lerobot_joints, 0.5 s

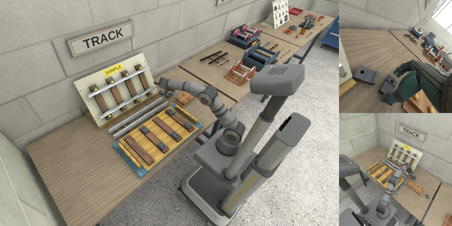R joints -14 43 -6 66 -37 71 110, 605 -9 28, 14 -1 -99, 8 -100 2, 58, tips 13 4 104, 18 74 105, 3 75 105. Torso joints 419. Base. Camera -126 750 969, 46 -49 -74, -69 -72 4
{"j1.pos": -14.3, "j2.pos": 42.8, "j3.pos": -5.8, "j4.pos": 66.4, "j5.pos": -36.8, "j6.pos": 71.4, "j7.pos": 110.4, "grip.pos": 72, "thumb_x.pos": 13.0, "thumb_y.pos": 4.0, "thumb_z.pos": 104.4, "index_x.pos": 18.0, "index_y.pos": 73.9, "index_z.pos": 105.3, "middle_x.pos": 3.3, "middle_y.pos": 74.9, "middle_z.pos": 105.5, "t1.pos": 419.1, "forward.pos": 0.0, "left.pos": 0.0, "turn_left.pos": 0.0}

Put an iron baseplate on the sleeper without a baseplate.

{"j1.pos": -14.5, "j2.pos": 43.7, "j3.pos": -6.0, "j4.pos": 67.5, "j5.pos": -37.0, "j6.pos": 69.9, "j7.pos": 111.6, "grip.pos": 72, "thumb_x.pos": 13.1, "thumb_y.pos": 4.3, "thumb_z.pos": 104.4, "index_x.pos": 17.9, "index_y.pos": 74.6, "index_z.pos": 105.3, "middle_x.pos": 3.3, "middle_y.pos": 75.5, "middle_z.pos": 105.5, "t1.pos": 419.1, "forward.pos": 0.0, "left.pos": -0.1, "turn_left.pos": 0.0}
